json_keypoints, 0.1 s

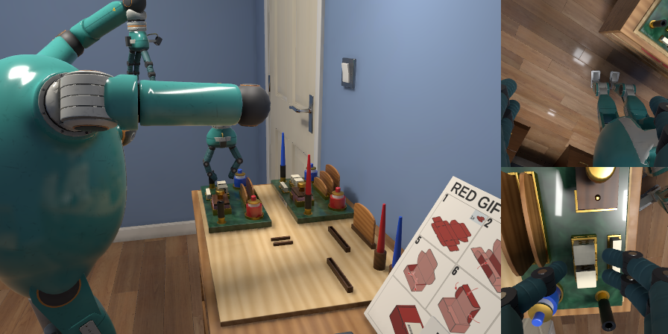R 440 -67 107, -3 -1 -100, -87 49 2, 34, tips 0 -26 145, 12 25 147, -12 25 147. L 359 253 383, 0 -1 -100, 0 -100 1, 126, tips 0 75 145, 12 -74 147, -12 -74 147. Base. Camera -228 -1038 507, 59 74 -31, 78 -63 -3
{"right": {"points": [443.1, -66.5, 227.2, 463.3, -80.2, 106.7, 416.1, -54.0, 107.9], "thumb": [0.0, -25.9, 145.3], "index": [11.5, 25.2, 146.6], "middle": [-11.5, 25.1, 146.6]}, "left": {"points": [359.2, 254.5, 503.0, 358.7, 180.4, 383.6, 358.7, 326.5, 382.4], "thumb": [0.0, 75.1, 145.4], "index": [11.5, -74.1, 146.5], "middle": [-11.5, -74.1, 146.5]}, "base": [0.0, 0.0, 0.000]}

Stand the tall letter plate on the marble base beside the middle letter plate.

{"right": {"points": [434.0, -65.6, 227.2, 454.0, -79.4, 106.7, 407.0, -53.2, 107.9], "thumb": [0.0, -25.2, 145.3], "index": [11.5, 24.9, 146.6], "middle": [-11.5, 25.3, 146.6]}, "left": {"points": [358.4, 254.5, 503.2, 358.0, 180.5, 383.8, 358.0, 326.6, 382.7]}, "base": [8.4, -1.9, 0.002]}
